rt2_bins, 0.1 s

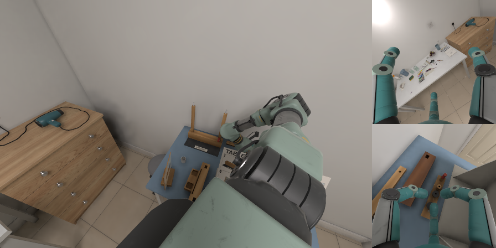R 90 -654 132, -66 -35 -67, -34 93 -15, 28, tips 0 -22 132, 19 11 133, -19 11 132. L 215 592 665, 95 9 -30, 8 -100 -4, 142, tips 0 82 147, 71 -41 147, -71 -41 147. Base. Head -48 43. Camera 78 -63 789, 49 -55 -68, -74 -67 0

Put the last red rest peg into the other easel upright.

0 118 127 124 140 135 130 205 128 128 128 128 128 128 128 128 128 128 128 128 128 128 128 0 128 128 128 128 128 128 128 128 128 128 128 128 128 128
